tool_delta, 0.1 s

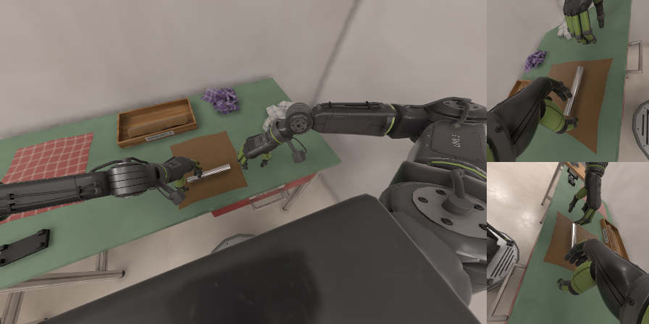R 38 492 293, -1 100 0, -100 -1 -10, 44, tips 15 18 125, 21 76 125, 4 76 125, -13 77 121, -27 78 109. L -176 502 236, 1 100 1, -46 1 -89, 44, tips 15 -17 124, 24 -76 125, 6 -77 125, -10 -40 66, -21 -39 60. Base. Head -20 58. Camera 1428, 0 85 53, 100 0 0

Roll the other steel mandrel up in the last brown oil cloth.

R505510503500500496501t500500500i500500500m500500500r500500500l500500500 L498512501500500516501t500500500i500499500m500500500r500500499l500500500 B500500500
